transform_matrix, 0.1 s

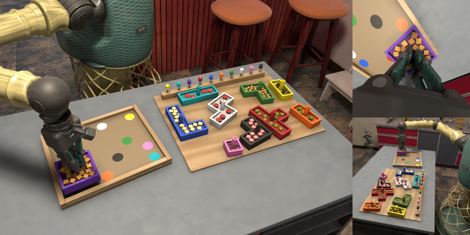R 585 -599 102, 0 0 -100, 27 -96 0, 10. Base. Camera 1126 -779 748, -49 53 -69, 73 69 2
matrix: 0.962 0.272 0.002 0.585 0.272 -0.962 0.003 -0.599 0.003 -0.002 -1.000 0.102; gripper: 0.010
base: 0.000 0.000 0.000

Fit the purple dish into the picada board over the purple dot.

matrix: 0.963 0.269 -0.001 0.583 0.269 -0.963 0.002 -0.604 -0.001 -0.002 -1.000 0.098; gripper: 0.007
